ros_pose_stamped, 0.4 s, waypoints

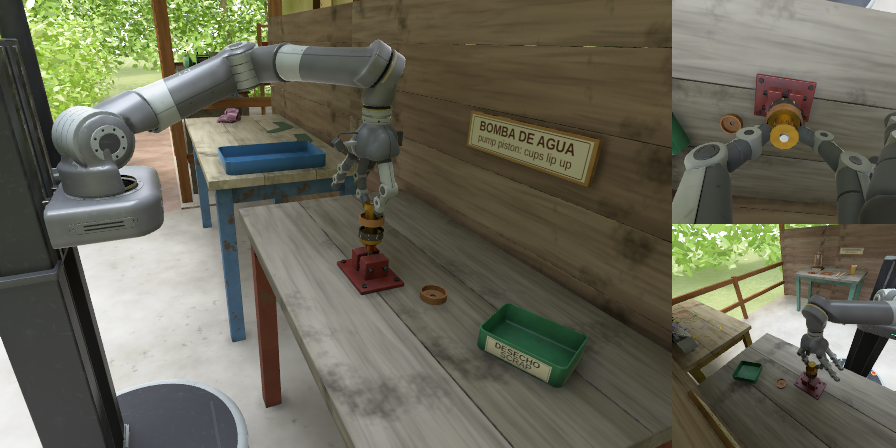R 596 -193 1008, 0 0 -100, -7 100 0, 29, tips 0 -27 175, 30 120 161, 0 25 177, -30 120 161. Camera 184 -966 1334, 36 85 -40, 92 -38 1
pose: {position: {x: 0.5962, y: -0.1926, z: 1.0084}, orientation: {x: 0.037, y: -0.999, z: -0.001, w: 0.001}}
gripper: {position: 0.0291}
thumb: {thumb_x: 0.0000, thumb_y: -0.0273, thumb_z: 0.1755}
index: {index_x: 0.0303, index_y: 0.1202, index_z: 0.1606}
middle: {middle_x: 0.0000, middle_y: 0.0251, middle_z: 0.1774}
ring: {ring_x: -0.0303, ring_y: 0.1197, ring_z: 0.1615}

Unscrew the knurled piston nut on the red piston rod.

pose: {position: {x: 0.5963, y: -0.1925, z: 1.0093}, orientation: {x: 0.115, y: -0.993, z: -0.001, w: 0.002}}
gripper: {position: 0.0134}
thumb: {thumb_x: 0.0000, thumb_y: -0.0029, thumb_z: 0.1658}
index: {index_x: 0.0303, index_y: 0.1075, index_z: 0.1691}
middle: {middle_x: 0.0000, middle_y: -0.0103, middle_z: 0.1609}
ring: {ring_x: -0.0303, ring_y: 0.1090, ring_z: 0.1693}
